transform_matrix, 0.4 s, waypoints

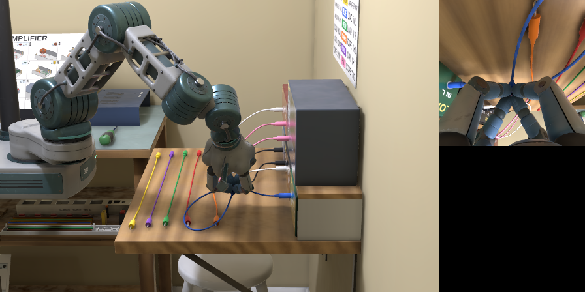R 537 -179 63, 7 60 -80, -64 64 43, 4, tips 0 -14 155, 13 0 155, 0 9 153, -10 0 153. Base. Camera 567 -1697 604, -4 96 -29, 100 3 -2
matrix: -0.768 -0.637 0.070 0.537 -0.478 0.643 0.598 -0.179 -0.426 0.426 -0.798 0.063; gripper: 0.004; thumb: 0.000 -0.014 0.155; index: 0.013 0.000 0.155; middle: 0.000 0.009 0.153; ring: -0.010 0.000 0.153
base: 0.000 0.000 0.000

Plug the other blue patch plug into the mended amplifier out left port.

matrix: -0.776 -0.625 0.080 0.539 -0.465 0.654 0.597 -0.176 -0.426 0.426 -0.798 0.090; gripper: 0.000; thumb: 0.000 -0.006 0.151; index: 0.000 0.000 0.148; middle: 0.000 0.000 0.148; ring: 0.000 0.000 0.148
